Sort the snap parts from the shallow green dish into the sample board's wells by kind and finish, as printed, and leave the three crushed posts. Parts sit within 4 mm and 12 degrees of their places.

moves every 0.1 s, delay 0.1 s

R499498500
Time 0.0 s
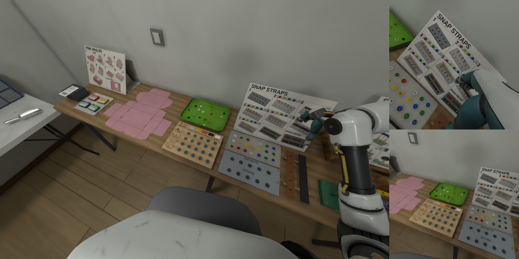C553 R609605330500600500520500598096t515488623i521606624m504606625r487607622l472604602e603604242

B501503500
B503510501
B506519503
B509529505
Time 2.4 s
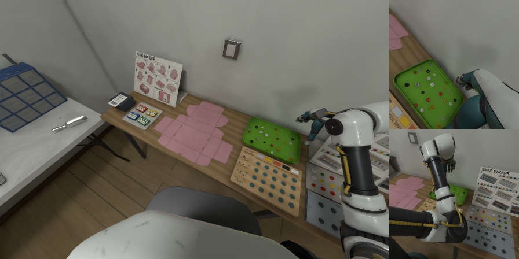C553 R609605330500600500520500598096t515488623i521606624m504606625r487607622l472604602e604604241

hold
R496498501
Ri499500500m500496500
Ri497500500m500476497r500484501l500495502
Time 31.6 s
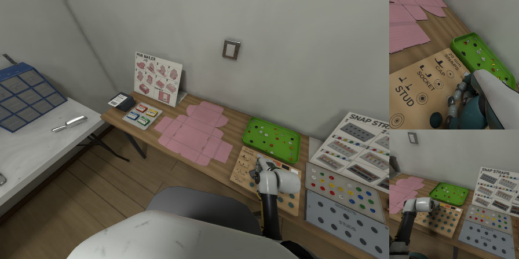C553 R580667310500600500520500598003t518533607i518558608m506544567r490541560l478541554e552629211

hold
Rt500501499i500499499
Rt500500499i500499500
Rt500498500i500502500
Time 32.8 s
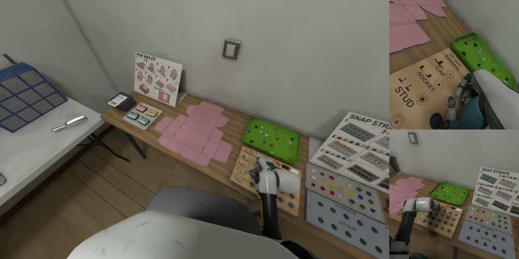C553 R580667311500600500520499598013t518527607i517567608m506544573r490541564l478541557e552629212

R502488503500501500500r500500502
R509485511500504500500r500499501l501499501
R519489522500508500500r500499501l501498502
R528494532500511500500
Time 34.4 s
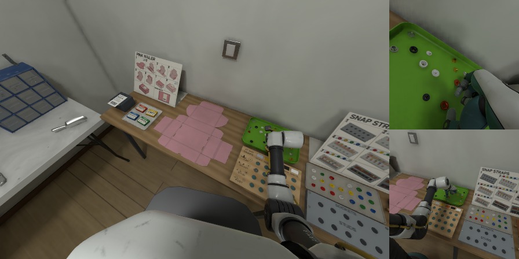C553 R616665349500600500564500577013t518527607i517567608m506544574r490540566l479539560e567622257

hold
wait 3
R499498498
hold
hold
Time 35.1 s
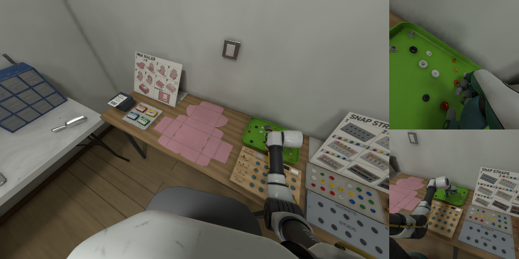C553 R616665349500600500564500577013t518527607i517567608m506544574r490540566l479539560e567622257

hold
R497503500
R495509500
R495513500
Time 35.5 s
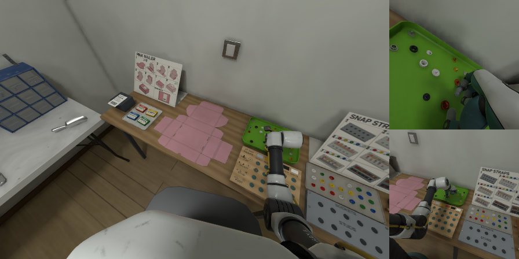C553 R616666349500600500564500577013t518527607i517567608m506544574r490540566l479539560e567622257

R497513500
R499509500
R499506499
hold
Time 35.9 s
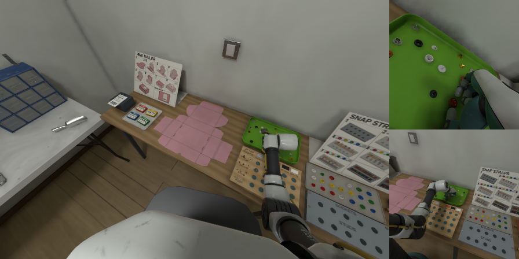C553 R615672349500600500564500577013t518527607i517567608m506544574r490540566l479539560e566623257

R499500499
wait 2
Rt500505500i501495501
Ri501495500
hold
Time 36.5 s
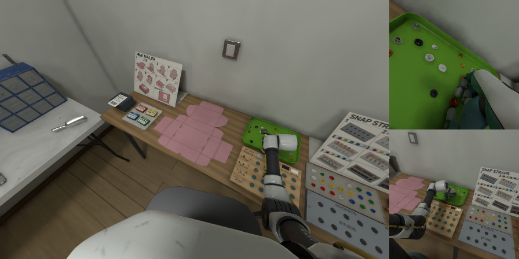C553 R615672349500600500564500577012t518528607i517566608m506544574r490540566l479539560e566623258

Rt500502500i500495500
Rt500498499i500498499
Rt500500498i500497498m500500498r500500497l500500498
Rt500501498m500500497l501500497
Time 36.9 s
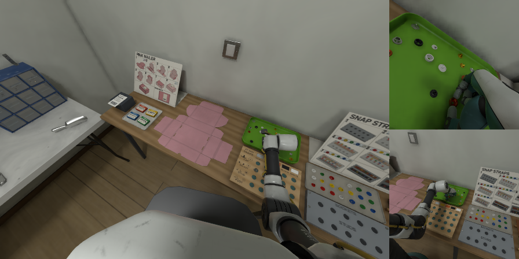C553 R615672349500600500564500577007t518530607i518561608m506544574r490540566l479539560e566623258

R499499500t500504499i500497500m500500497r500500497
Rm500500497r500500497l501501497
Rm500500497r500500497
Ri500497499m500500497r500500497l500500498
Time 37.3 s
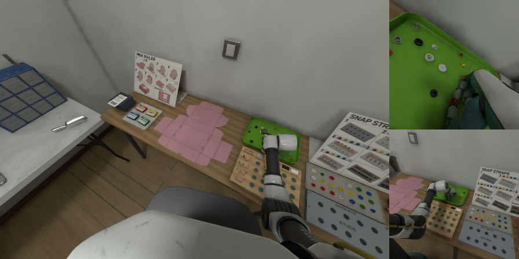C553 R615672349500600500564500577006t518531606i518560607m506544570r490540563l479539557e566623258

Rm500500497r500501498l500500498
R499495499m500500497r500501498l500501498
R499487499
R498479495
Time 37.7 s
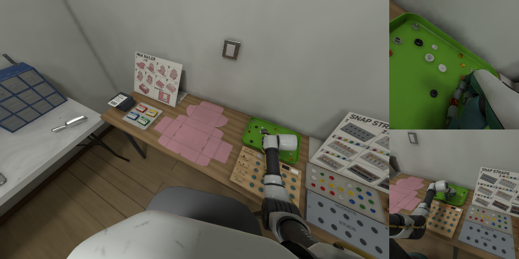C553 R615672349500600500564500577005t518532606i518561608m506544567r490541560l479540554e566623258

R495473486500498500500t500503499i501496499r499501499
R490477472500495500500
R485487460500493500500
R483495452500492500500
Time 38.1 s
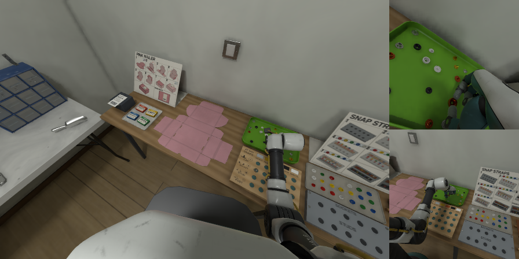C553 R613663344500600500562500579005t518532607i518560608m506544565r490541558l479541553e567625251

R482498449500492500500
R482499449500491501500
R482500450500491501500
R483500451500491500500
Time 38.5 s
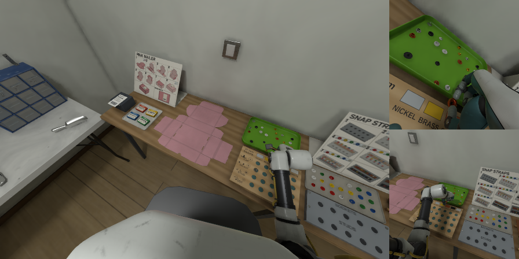C553 R607662324501600501552499585005t518532607i519560608m506544565r490541558l479541553e570627228

R483500454500492500500
R485501460499493501500
R488504469499494501500
R492508480
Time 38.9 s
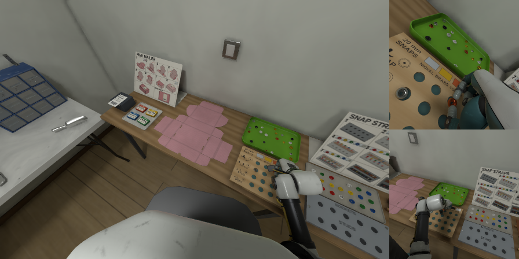C553 R600663305501600501542499591005t518532607i519560608m506544565r490541558l479541553e575621204

R495510490500498500500
R498508498
R499504501
hold
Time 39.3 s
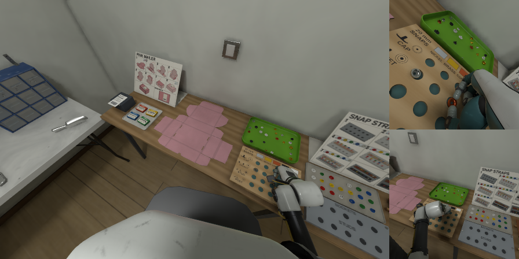C553 R598666300500600501538499592005t518532607i519560608m506544565r490541558l479541553e575619198

hold
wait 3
R500499502
hold
hold
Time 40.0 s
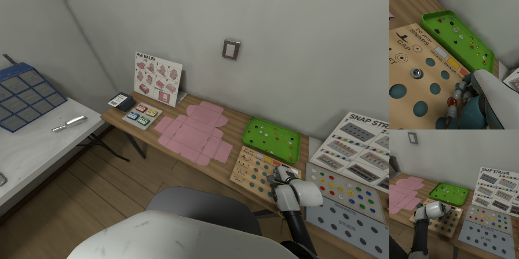C553 R598667300500600500539499592005t518532607i519560608m506544565r490541558l479541553e575619198

R499499501
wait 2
R499500501t500502499i500498499
Rt499500500i500499500
R499500501t500498500i500502500
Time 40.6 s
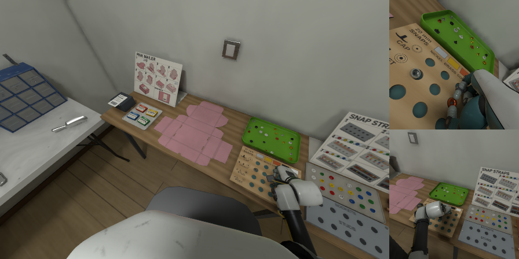C553 R598667300500600500539500592005t518532607i518560608m506544565r490541558l479541553e574619199

R499498501t500495500i500505500
R501492503t500495501
R504485508t500498500i499504500m500500502r500500502l500500502
R512486520500501500500m500500505l500500503
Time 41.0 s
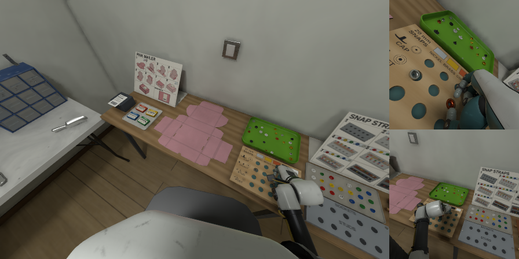C553 R599665301500600500538499592012t517527608i518564608m506544565r490541558l479541553e575619199

R521492532500502500500t500501499m500500506
R527496542500502500500t500501499m500500506r500500502
R529498545500502500500r500500502l500500502
R530498547500503500500m500500503
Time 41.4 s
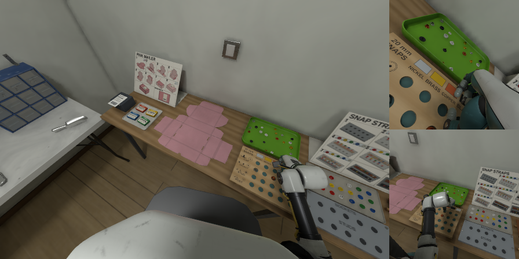C553 R608663314500600500541500591011t517528607i517565608m506544572r490541561l478541556e580621211

R531498546r500500502
R531498547500502499500r500500502l500500501
R531498546500503499500r500500502
R530498545500503499500r500500502
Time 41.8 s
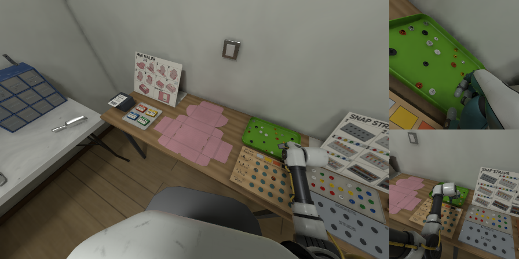C553 R621663333499600500544500590011t517528606i517566608m506543574r490541564l478541558e581622234

R529498543501502499500l501499501
R526499538501502499500r500499501
R522501533r500499501
R514504523500502499500
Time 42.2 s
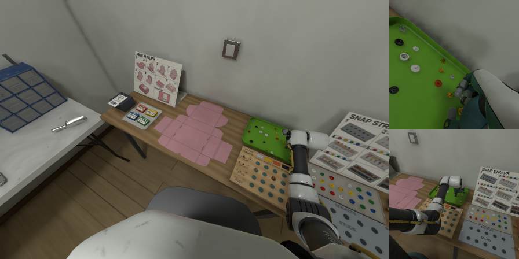C553 R633663350499600500546500589011t517528606i517566608m506544574r490541565l479540559e582616256

R509505514l500499501
R504504506
hold
hold
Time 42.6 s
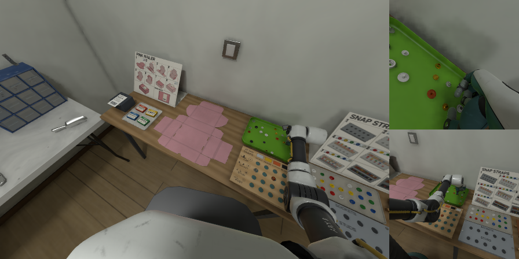C553 R636665355499600500548500588011t517528606i517566608m506544574r490540566l478539560e581611267

hold
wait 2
R499498498
hold
hold
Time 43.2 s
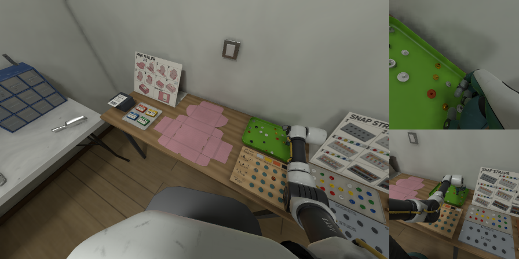C553 R636665355500600500548500588011t517528606i517566608m506544574r490540566l478539560e581611267

hold
R498503499
R498509499
R498513499
R499512499
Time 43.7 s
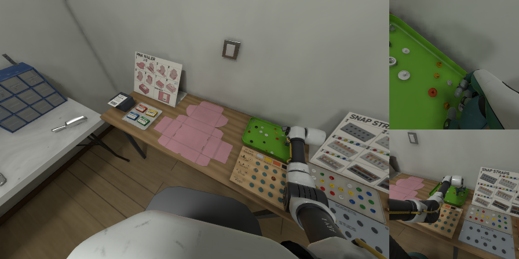C553 R636667355500600500548500588011t517528606i517566608m506544574r490540566l478539560e581611267

R499509499
R499506499
hold
hold
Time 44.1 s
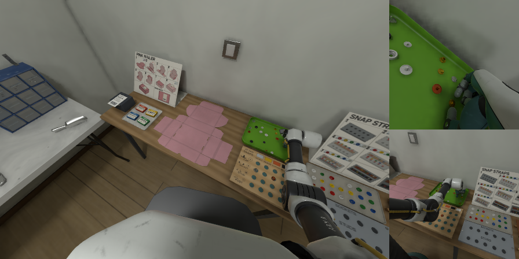C553 R636672355500600500548500588011t517528606i517566608m506544574r490540566l478539560e580611268

hold
Rt500505500i500495500
hold
Ri501495500
Rt500502500i501495500
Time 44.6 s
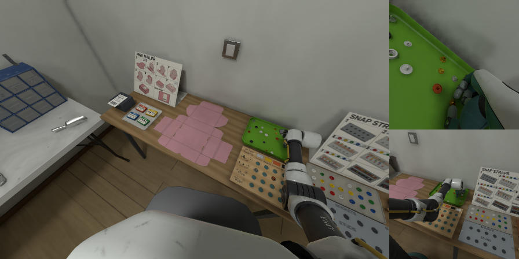C553 R636672355500600500548500588005t517532606i518561608m506544574r490540566l478539560e580611268

Rt500501500i501495500
Rt500498500i500495500
Rt500499499i500499499
Rt500502498i500498498m500500498r500500498l501501498
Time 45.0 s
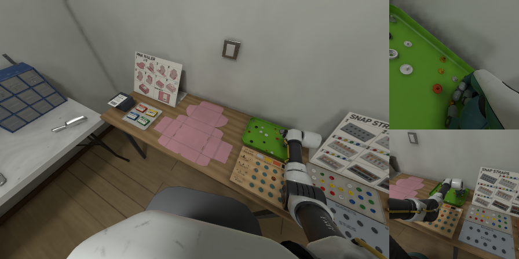C553 R636672355500600500548500588003t517532607i518557608m506544574r490540566l478539560e580611268

Rt501505497i501498498m500500497r500500497
Rl501501497
Rt501505498i501496498m500500497r500500497l501500497
Rt500504499m500500497r500500497
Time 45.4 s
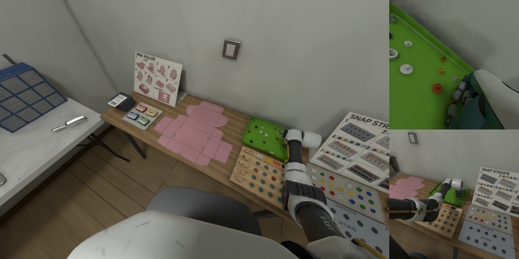C553 R636672355500600500548500588002t518533606i519559608m507544571r490540563l479540557e580611268

Ri500495498m500500497l500500498
Rm500500497r500500497l500500498
hold
R499497499t500504498i501495498m500500497r500501497l500501498
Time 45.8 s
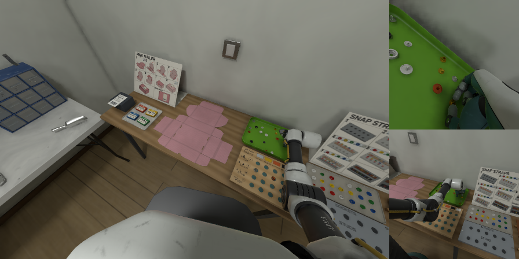C553 R636672355500600500548500588002t518533607i518558608m507544568r490540560l479540554e580611268

R499490499
R498481498m500500497r500501498l500501498
R491475491
R483475480500499500500
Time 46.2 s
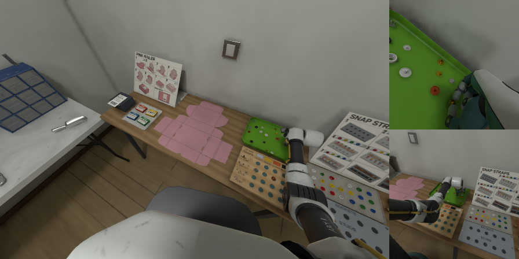C553 R636668354500600500548500588002t518533607i518558608m507544565r490541558l478541552e580611267

R474483469500498500500m500501498r500501499l500501499
R467491461
R464498458500498500500
R463499457r499501499
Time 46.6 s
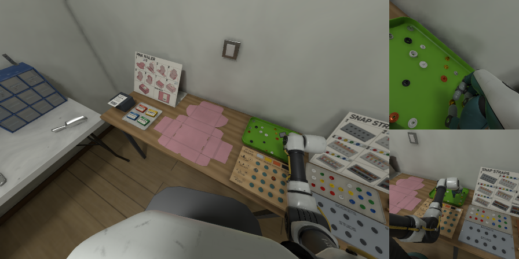C553 R625662342501600501546499589003t518533607i518558608m507545563r490542556l478542551e580619250

R464500458499498501500
R463500458499498501500
R464499458500498501500
R463499458500498501500
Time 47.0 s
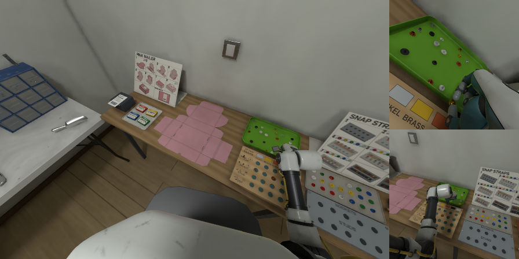C553 R611662325501600501544499590003t518533607i518558608m507545562r490542556l478542551e576624229

R464500458
R463500458499498501500
R464500459499498500500
R464500460500498500500
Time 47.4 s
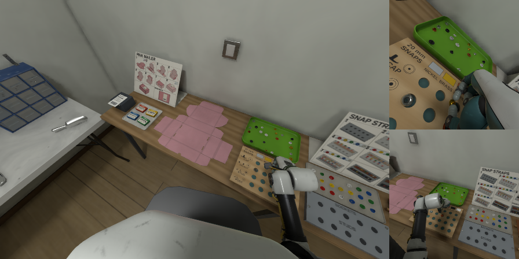C553 R596662308500600501542499591003t518533607i518558608m507545562r490542556l478542551e570625210

R465500461500498500500
R468500463
R473503469499498501500
R479506477
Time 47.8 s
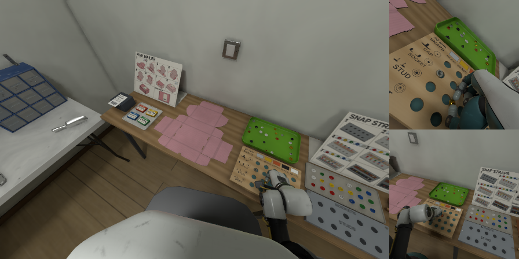C553 R583663292501600501540499592003t518533607i518558608m507545562r490542556l478542551e556622194

R488509488
R494511496
R498507501
R499502501
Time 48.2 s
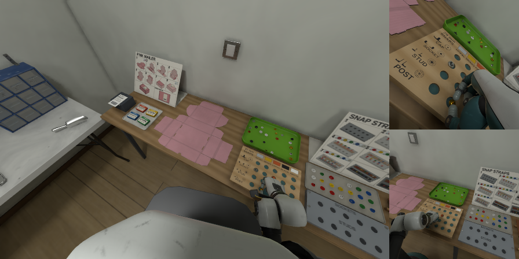C553 R579667287500600500539500592003t518533607i518558608m507545562r490542556l478542551e548620188

hold
hold
Rt500502499i501496498m500500501
Rt500501499i501497498m500500503r500500502l501499501
R499499503m500499504r500499503l501499502
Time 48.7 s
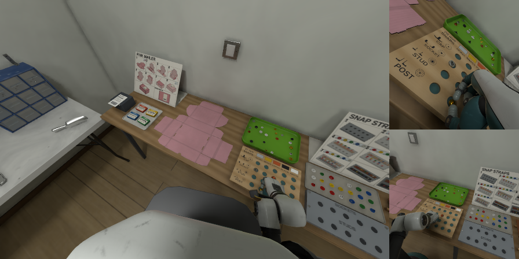C553 R579667287500600500539500592003t518533607i519558608m507545562r490542556l478542551e548620188

Ri500497498r500499503l501499503
Rm500500502r500499502
hold
hold
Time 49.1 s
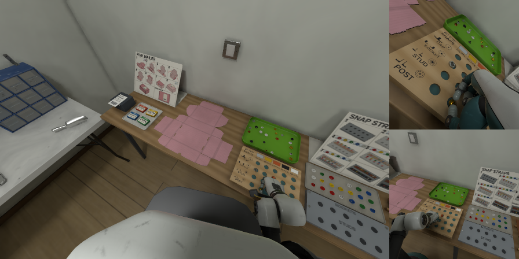C553 R579667287500600500539500592002t518533607i518558608m507544566r490541559l479541554e548621188

R500500501i500499499
R501501501t500499500i500499500
Rt500498500i500502500
R500498502t500495500i499504500
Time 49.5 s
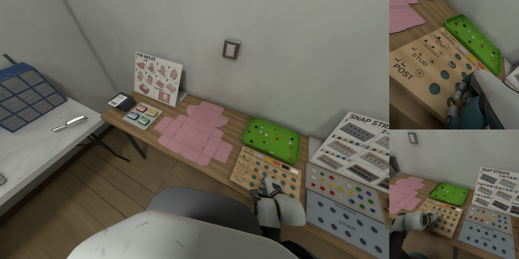C553 R579667287500600500539500592003t518533607i518558608m507544567r490541560l479541554e548621188

R499492504500498500500t500497500i499505500
R497485508500496499500i499505500m500499501r500500501l500500501
R495486518500491499500m500499504r500499503l500500502
R492492528500485500500m500499505r500499505l500500503
